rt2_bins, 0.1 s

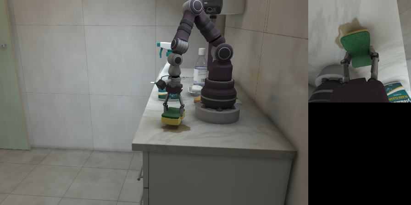R 170 99 897, 0 0 -100, 97 -26 0, 45. Camera 158 982 1216, 9 -95 -31, -100 -9 0

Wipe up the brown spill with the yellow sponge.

0 128 128 128 128 128 128 134
